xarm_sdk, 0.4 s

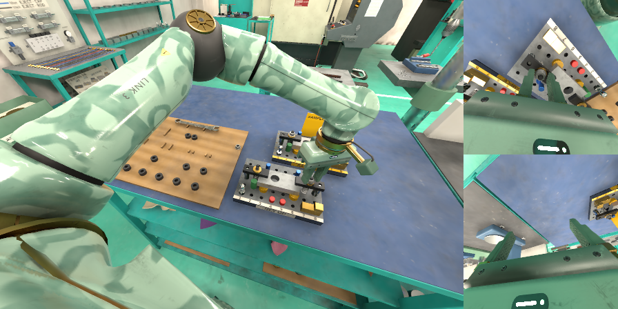R 533 -305 1059, 48 0 -87, 0 100 1, 110. L 511 10 949, -1 0 -100, -70 72 1, 26. Base. Camera 156 43 1323, 59 38 -71, 54 -84 0
right.set_servo_cartesian([532.8, -305.2, 1059.2, 179.6, 29.0, 179.7])
right.set_gripper_position(850)
left.set_servo_cartesian([511.4, 10.1, 948.6, 179.6, -0.1, -135.8])
left.set_gripper_position(202)
base.move(0.0, 0.0, 0.0)

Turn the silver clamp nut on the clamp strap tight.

right.set_servo_cartesian([532.9, -305.0, 1059.3, 179.6, 29.0, 179.7])
left.set_servo_cartesian([511.2, 9.5, 948.9, 179.6, -0.1, -136.2])
left.set_gripper_position(1)
base.move(-0.1, 0.0, 0.0)
